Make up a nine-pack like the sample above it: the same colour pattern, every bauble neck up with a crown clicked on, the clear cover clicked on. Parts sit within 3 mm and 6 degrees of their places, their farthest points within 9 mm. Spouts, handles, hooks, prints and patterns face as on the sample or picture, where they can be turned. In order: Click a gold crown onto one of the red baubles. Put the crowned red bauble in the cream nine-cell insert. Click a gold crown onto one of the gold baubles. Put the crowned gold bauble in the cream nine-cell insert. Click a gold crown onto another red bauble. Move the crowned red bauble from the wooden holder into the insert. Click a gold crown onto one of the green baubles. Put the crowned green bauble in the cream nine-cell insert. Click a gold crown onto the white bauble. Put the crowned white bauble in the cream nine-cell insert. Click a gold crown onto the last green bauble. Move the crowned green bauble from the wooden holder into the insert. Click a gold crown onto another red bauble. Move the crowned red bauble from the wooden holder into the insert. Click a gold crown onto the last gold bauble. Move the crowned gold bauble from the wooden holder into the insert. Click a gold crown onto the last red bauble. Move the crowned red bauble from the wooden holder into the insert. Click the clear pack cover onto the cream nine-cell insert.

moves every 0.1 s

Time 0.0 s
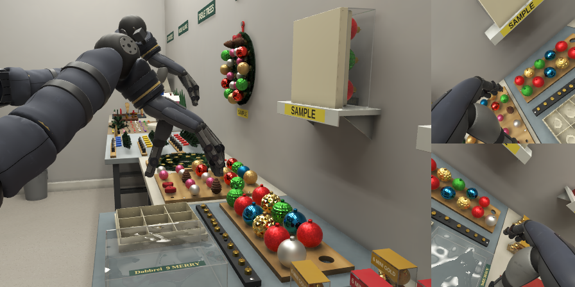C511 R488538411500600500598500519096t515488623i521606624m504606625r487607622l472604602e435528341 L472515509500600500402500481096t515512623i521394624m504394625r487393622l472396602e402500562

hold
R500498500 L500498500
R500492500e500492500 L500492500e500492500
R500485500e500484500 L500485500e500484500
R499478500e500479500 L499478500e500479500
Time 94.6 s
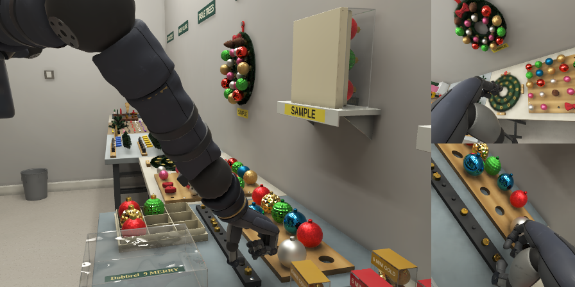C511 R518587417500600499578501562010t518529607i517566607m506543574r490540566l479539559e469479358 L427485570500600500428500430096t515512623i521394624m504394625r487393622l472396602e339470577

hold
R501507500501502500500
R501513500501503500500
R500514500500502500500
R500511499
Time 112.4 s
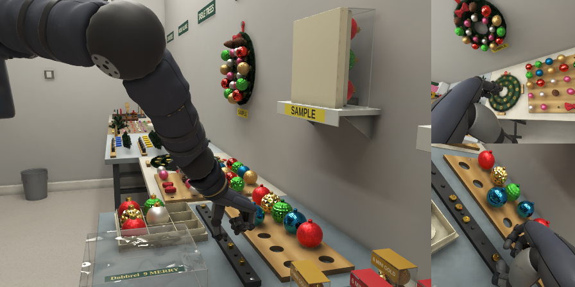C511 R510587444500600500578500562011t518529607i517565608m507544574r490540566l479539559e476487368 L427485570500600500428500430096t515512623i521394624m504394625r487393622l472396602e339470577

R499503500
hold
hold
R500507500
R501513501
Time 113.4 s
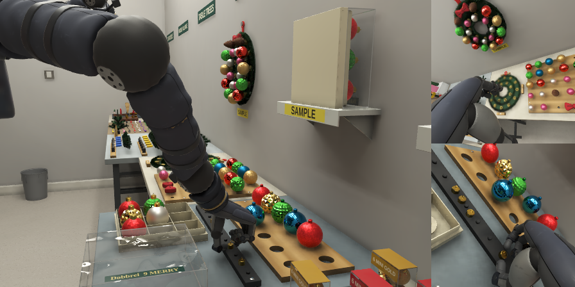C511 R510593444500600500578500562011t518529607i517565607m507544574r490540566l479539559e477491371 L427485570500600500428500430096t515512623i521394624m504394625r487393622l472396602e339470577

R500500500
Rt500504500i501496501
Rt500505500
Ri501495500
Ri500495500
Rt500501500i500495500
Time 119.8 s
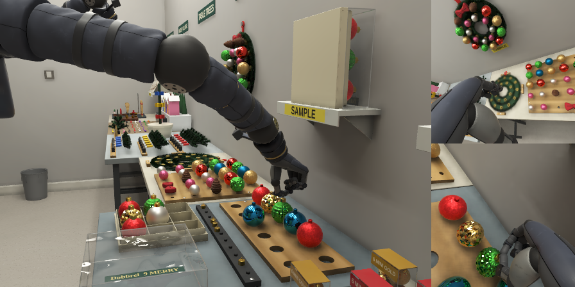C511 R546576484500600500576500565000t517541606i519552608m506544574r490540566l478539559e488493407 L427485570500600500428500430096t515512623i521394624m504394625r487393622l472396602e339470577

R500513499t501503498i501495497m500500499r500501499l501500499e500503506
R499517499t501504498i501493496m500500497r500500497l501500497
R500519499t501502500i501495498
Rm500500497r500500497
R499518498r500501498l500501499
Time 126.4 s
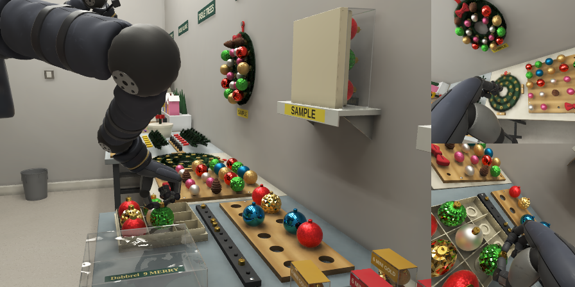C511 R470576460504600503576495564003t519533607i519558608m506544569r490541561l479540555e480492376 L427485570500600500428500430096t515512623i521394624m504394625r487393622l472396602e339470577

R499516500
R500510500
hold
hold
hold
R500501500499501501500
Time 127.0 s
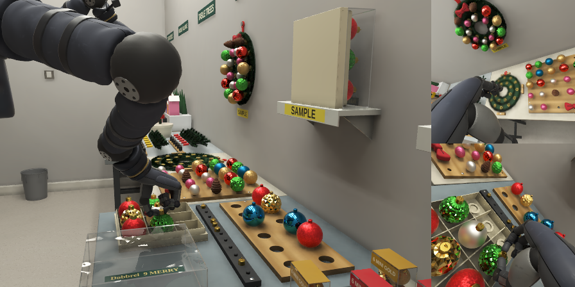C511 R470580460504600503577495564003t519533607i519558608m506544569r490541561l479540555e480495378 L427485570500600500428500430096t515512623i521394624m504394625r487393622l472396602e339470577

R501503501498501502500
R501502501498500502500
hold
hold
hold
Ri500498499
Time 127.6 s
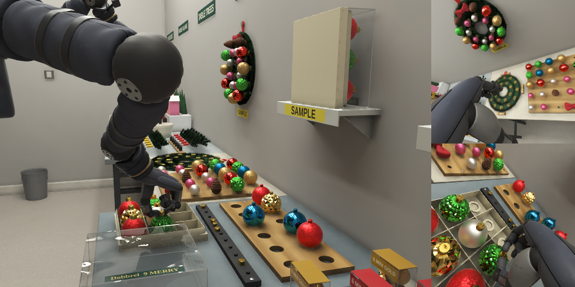C511 R470580460502600500577498564003t519533607i519558608m506544569r490541561l479540555e480495379 L427485570500600500428500430096t515512623i521394624m504394625r487393622l472396602e339470577

Ri500499500
Rt500499500i500501500
Rt500497500i500502500
Rt500496501i500503499
Rt500495500i500504500
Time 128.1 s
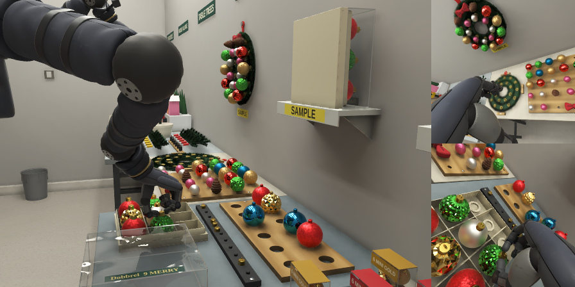C511 R470580460502600500577498564008t519529607i519561607m506544569r490541561l479540555e480495379 L427485570500600500428500430096t515512623i521394624m504394625r487393622l472396602e339470577

Rt499498500i499505500m500500502r500500502l500500502
Rm500500504
Rm500500504r500499503
Rm500500503r499500502l500500502
Rr499500502
Rt500501500m500500501r500500502
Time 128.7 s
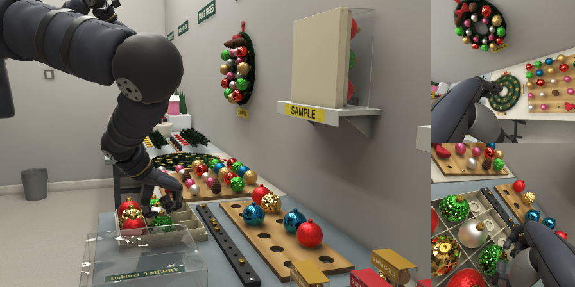C511 R470580460502600500577498564011t518529607i518565608m506543574r490540566l478540559e480495379 L427485570500600500428500430096t515512623i521394624m504394625r487393622l472396602e339470577

Rl500499501
R500499500
R500492500m500500501
R502484498
R514484488
R527489478
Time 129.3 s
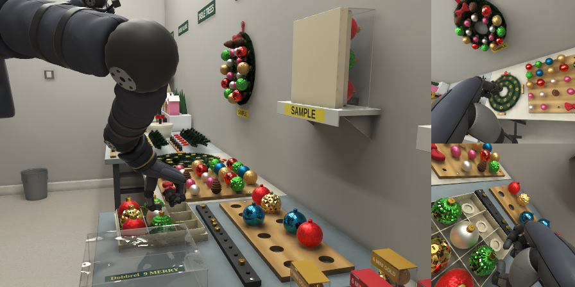C511 R474575457502600500577498564010t518529607i518565608m507543574r490540566l478539560e479491375 L427485570500600500428500430096t515512623i521394624m504394625r487393622l472396602e339470577

R535495471
R539498469500501500500
R540499468500501501500
R540500469
R540500469
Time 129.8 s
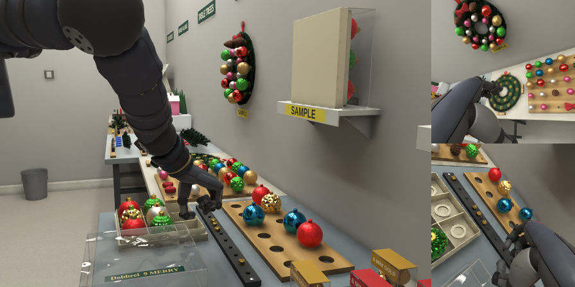C511 R493574443501600500578499563010t518529607i518565608m507543574r490540566l478539560e471480361 L427485570500600500428500430096t515512623i521394624m504394625r487393622l472396602e339470577

R540501468
R540504468500501501500
R538508470
R529518477
R519527485
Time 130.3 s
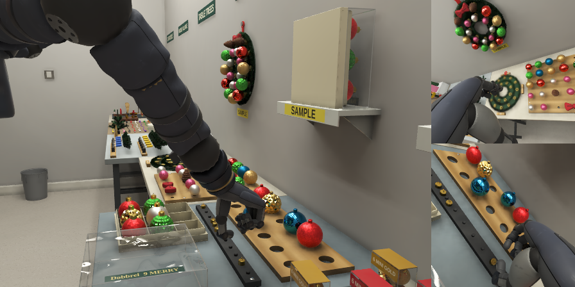C511 R513578427500600500578500562010t518529607i518565608m507543574r490540566l478539560e468477357 L427485570500600500428500430096t515512623i521394624m504394625r487393622l472396602e339470577

R509527493
R502521498
R499511500
hold
R500500500
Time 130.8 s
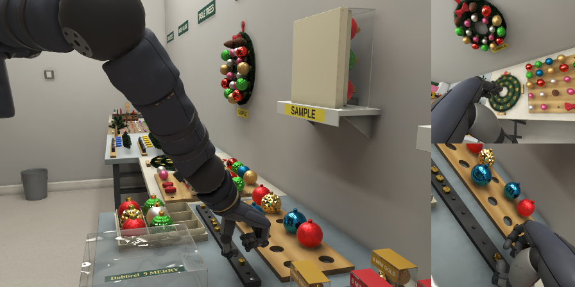C511 R515587426500600500578500562010t518529607i518565608m507543574r490540566l478539560e471481361 L427485570500600500428500430096t515512623i521394624m504394625r487393622l472396602e339470577

hold
R500501500
R500506500
R501512500500501500500
R501514500
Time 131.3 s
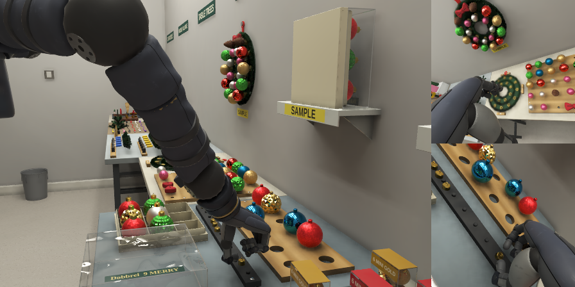C511 R516591426500600500579500562010t518529607i518565608m507543574r490540566l478539560e472483362 L427485570500600500428500430096t515512623i521394624m504394625r487393622l472396602e339470577

R500512501
hold
R500502500
hold
hold
Rt500504500i500496501
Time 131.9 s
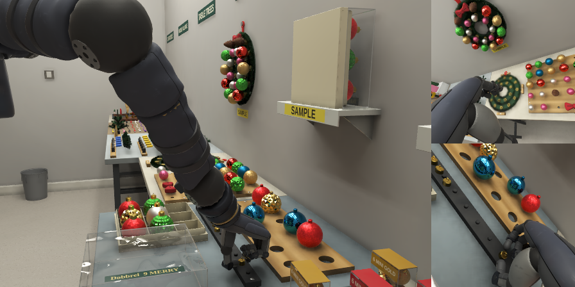C511 R516593426500600500579500562010t518529607i518565607m507543574r490540566l478539560e473485363 L427485570500600500428500430096t515512623i521394624m504394625r487393622l472396602e339470577

Rt500505500
Ri501495500
Ri501495500
Ri501495500
Rt500498499i500499499
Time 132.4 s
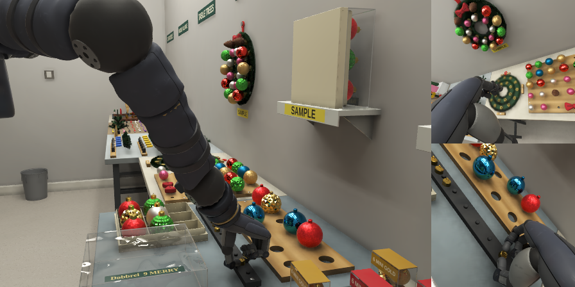C511 R516593426500600500579500562003t518533607i519559608m507543574r490540566l478539560e473485363 L427485570500600500428500430096t515512623i521394624m504394625r487393622l472396602e339470577

R499499500t500500499m500500497r500500498l501500498
R500492500t500502498i500498499r500500497
R505483502t500503499m500500497l501500497
R517479510m500500497r500500497
R532479518m500500497l500501498
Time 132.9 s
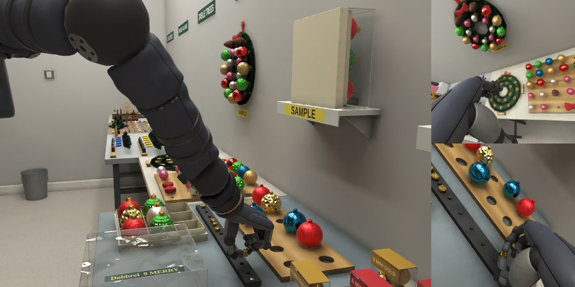C511 R517589426500600500579500561002t518533606i518558608m507544571r490540563l479539557e472483363 L427485570500600500428500430096t515512623i521394624m504394625r487393622l472396602e339470577

R541481524r500501498
R545482525
R546483526
R546484525e520501533
R544485525
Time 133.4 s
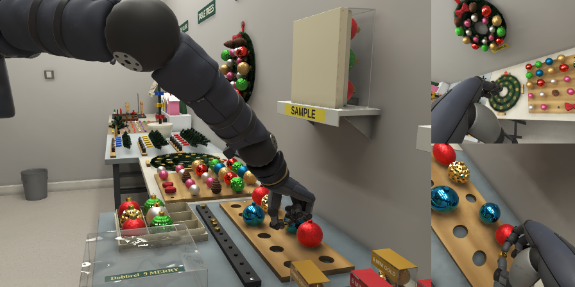C511 R542578441500600500579500562002t518534606i518558608m507543569r490541561l479540555e481484376 L427485570500600500428500430096t515512623i521394624m504394625r487393622l472396602e339470577

R541487523
R528496516
R515504508
R506506502
R502503500500500500500
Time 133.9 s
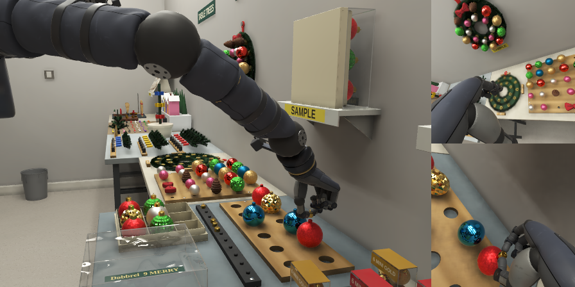C511 R555576449500600500579500562002t518534606i518558608m507543569r490541561l479540555e486487388 L427485570500600500428500430096t515512623i521394624m504394625r487393622l472396602e339470577

R500501500
hold
hold
hold
R500503500
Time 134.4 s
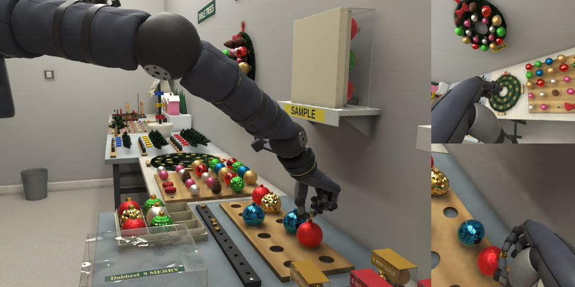C511 R555577449500600500579500562002t518534606i518558608m507543569r490541561l479540555e486487388 L427485570500600500428500430096t515512623i521394624m504394625r487393622l472396602e339470577

R500507499
R500507500
R500506500
hold
hold
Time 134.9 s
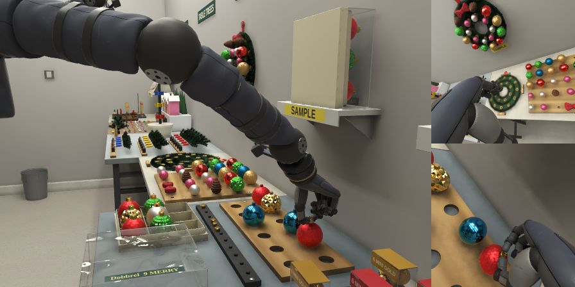C511 R555580449500600500579500562002t518534606i518558608m507543569r490541561l479540555e486489389 L427485570500600500428500430096t515512623i521394624m504394625r487393622l472396602e339470577

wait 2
Rt500501500
Rt500501500i500500501
Rt500498500i500502500
Rt500497501i500503500
hold
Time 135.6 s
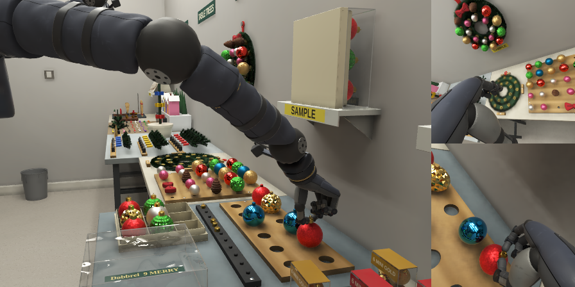C511 R555580449500600500579500562005t518532606i518560608m507543569r490541561l479540555e486489389 L427485570500600500428500430096t515512623i521394624m504394625r487393622l472396602e339470577

Rt500499500i499503500m500500501r500500501l500500501
R500497500m500500503r500500502l500500502
R500492500500499500500m500500504r500499503
R500488501m500500504r500499503l500500502
R501488501500499500500
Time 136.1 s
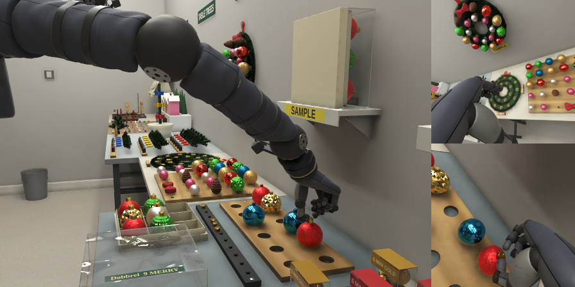C511 R555577449500600500578500562007t518531606i518563608m507543572r491540564l479540557e486488388 L427485570500600500428500430096t515512623i521394624m504394625r487393622l472396602e339470577

R501491501500499500500r500500502l500500501
R500496501500499500500
Rl500499501
R500500500
hold
Rt500505500i501495500
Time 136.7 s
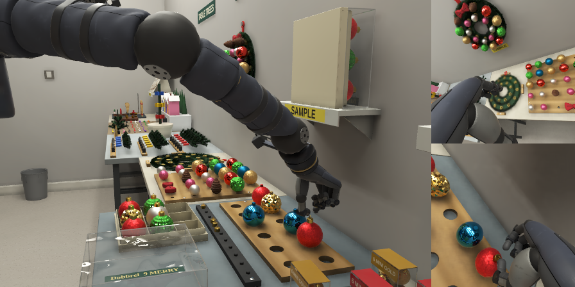C511 R556575449500600500577500563007t518531606i518563608m507543574r491540566l478539559e485487388 L427485570500600500428500430096t515512623i521394624m504394625r487393622l472396602e339470577

hold
Ri501495500
Ri500495500
Rt500501500i500495500
Rt500501500i501495500
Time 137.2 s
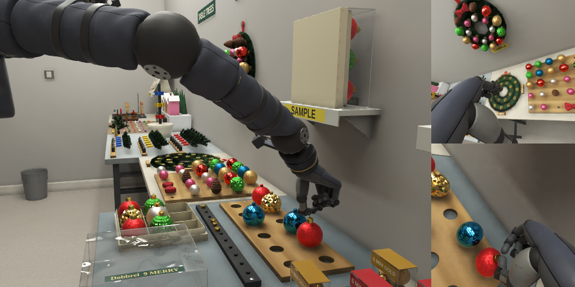C511 R556575449500600500577500563000t518536606i519555608m507543574r491540566l478539559e485487388 L427485570500600500428500430096t515512623i521394624m504394625r487393622l472396602e339470577

Rt500502500i501495499
Rt500503500
R500502500t500504500
R500506500t500504500
R500509500t500505500
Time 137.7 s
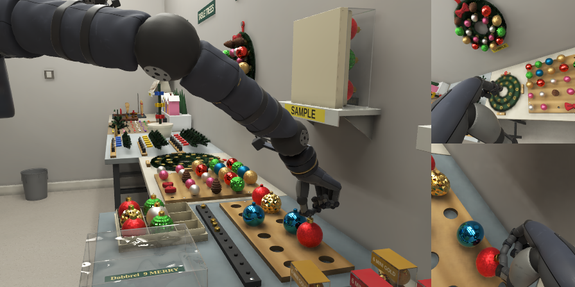C511 R556576449500600500578500563000t517540606i519552608m507543574r491540566l478539559e486487388 L427485570500600500428500430096t515512623i521394624m504394625r487393622l472396602e339470577

R500511500t500501499i500497499r499500499l501500500
R500515499t501504497i501493496m500500498r499500497l501500498
R500519499t501505497i501492495m500500497r500500497
R500520499t501503500i501495498m500500497r500500497l500500497
Rt501504501m500500497r500500497
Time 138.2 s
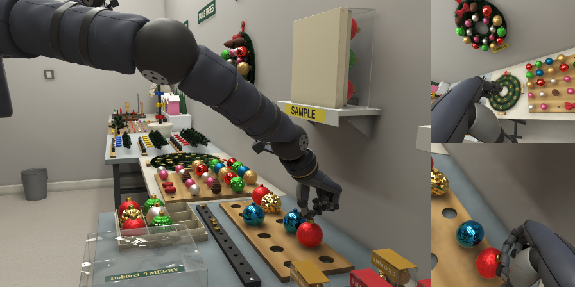C511 R556577449501600501578498563000t517540602i519551606m507543571r490540563l479539556e486489390 L426485570500600500428500430096t515512623i521394624m504394625r487393622l472396602e339470577

Rt501502502i501496500m500500497r500501498l500501498
hold
Rm499500500
R498513499t501501503i500498500l500500501
R498505499t500496504i498504501m500500503r500500502l500500502
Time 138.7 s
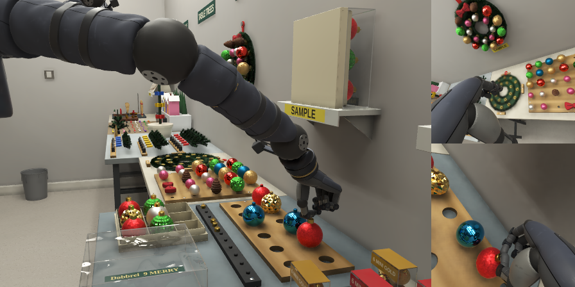C511 R556577449501600501578499563000t517541602i520551606m506544569r490541561l478540556e486489389 L426485570500600500428500430096t515512623i521394624m504394625r487393622l472396602e339470577

R498499499t500490504i497512502m500500505r500500504
R499494499t500488504i498514501m500500502r500499504l500500502e500493496
R498493499t501486505m500500502r500500502l500500502e500493497
R498494500t501490503m500500502r500500501e500496498
Rt500497500r500500501e500496500
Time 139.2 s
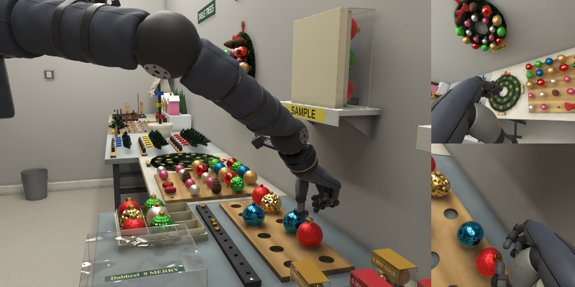C511 R556575449500600500577500563014t518525608i518566607m506543574r490540565l478540559e486487388 L427485570500600500428500430096t515512623i521394624m504394625r487393622l472396602e339470577

Rt500501499l501499501
hold
hold
hold
R499502500500495500500
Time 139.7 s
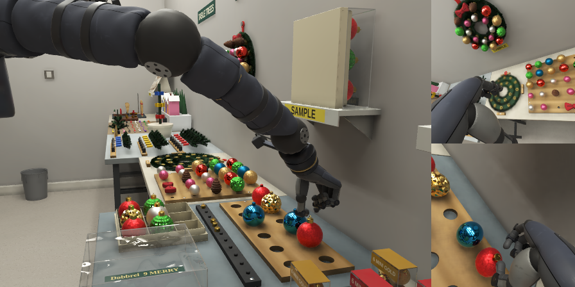C511 R556575449500600500577500563012t518527607i518566607m506543574r490540566l479539559e486486388 L427485570500600500428500430096t515512623i521394624m504394625r487393622l472396602e339470577

R499505500500490500500t500501500
R499507500500490500500
R499509500500493500500
R500509500
R500509499500499500500
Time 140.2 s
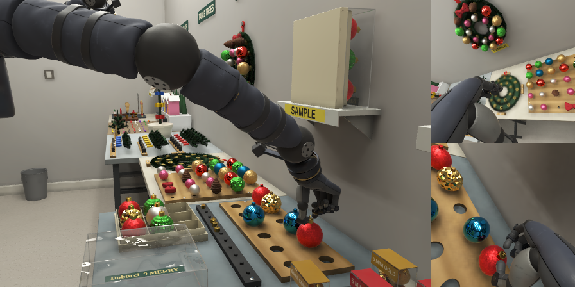C511 R555579449500600500568500573012t518528607i518566607m506543574r490540566l479539559e485491389 L427485570500600500428500430096t515512623i521394624m504394625r487393622l472396602e339470577

hold
hold
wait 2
Rt500505499i500495500
hold
Rt500504500
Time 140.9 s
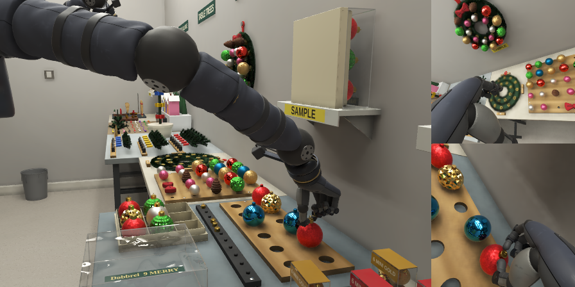C511 R555580449500600500568500573008t518530606i518564608m506543574r490540566l479539559e485492389 L427485570500600500428500430096t515512623i521394624m504394625r487393622l472396602e339470577

Ri501495500
Rt500501500
Rt500502500i501495500
Rt500499499i500499499
Rt500500499i500499499m500500498r500500498l500500498
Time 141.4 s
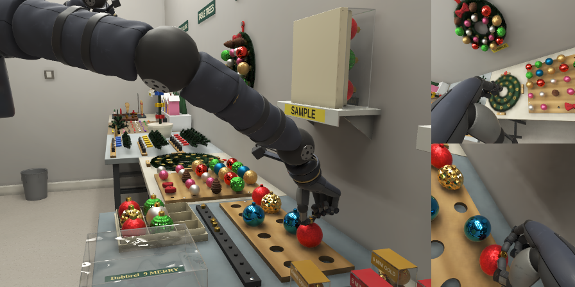C511 R555580449500600500568500573003t518533607i519558608m506543574r490540566l479539559e485492389 L427485570500600500428500430096t515512623i521394624m504394625r487393622l472396602e339470577

R500497500t500501499m500500497r500500497
R500489500t500503499i500498499m500500497l500500497
R497479502m500500497r500500497l500501498
R491471505m500500497l500501498
R480472512500501499500r500501498
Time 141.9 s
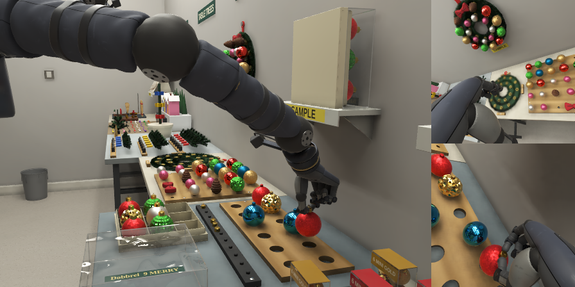C511 R554572450500600500568500573002t518534606i518558607m506544570r490540562l479540556e485487386 L427485570500600500428500430096t515512623i521394624m504394625r487393622l472396602e339470577

R467481520
R458490526501502500500
R455496528501502500500
R455499528501502500500
R455500528500502500500e501501502
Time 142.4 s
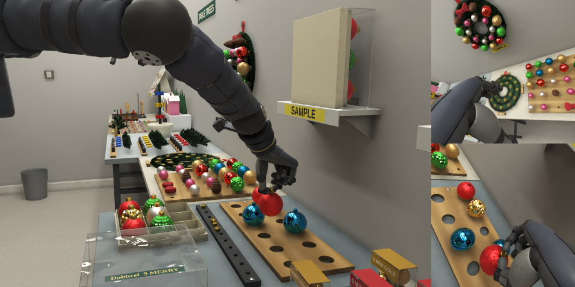C511 R532566463501600501570499571002t518534606i518558607m506543569r490541561l479540555e483482380 L427485570500600500428500430096t515512623i521394624m504394625r487393622l472396602e339470577

R456500528500502499500
R456499528501502499500
R455500528501502500500
R455500528501502500500
R455500528501502499500e506509520
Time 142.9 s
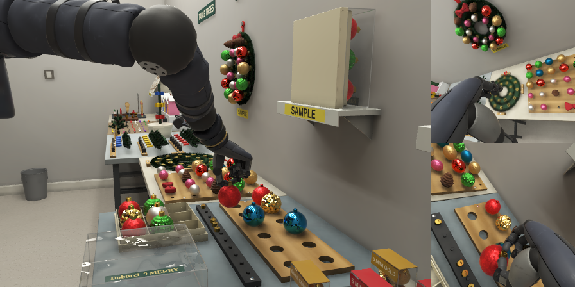C511 R508566477502600502573497569002t518534606i518558607m506543569r490541561l479540555e485486385 L427485570500600500428500430096t515512623i521394624m504394625r487393622l472396602e339470577

R456500527500502499500e507509526
R455501527500502500500
R455501528500502500500
R457502527
R459505525500501500500e502517535
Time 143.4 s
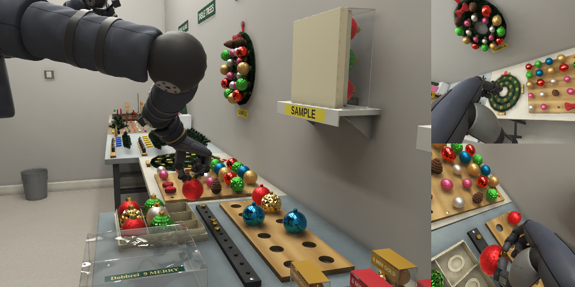C511 R484567491504600502575496566002t518534606i518558607m506543569r490541561l479540555e488493401 L427485570500600500428500430096t515512623i521394624m504394625r487393622l472396602e339470577

R469508519e500514530
R483513510e499511518
R495512503e498508507
R499507500e499504502
R500503500501500500500e500500500
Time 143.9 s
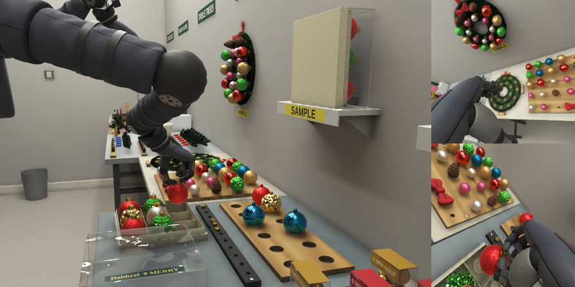C511 R475572497504600502575496566002t518534606i518558607m506543569r490541561l479540555e487498409 L427485570500600500428500430096t515512623i521394624m504394625r487393622l472396602e339470577

R500501500
hold
hold
R500507499501501501500
R500515499502503503500
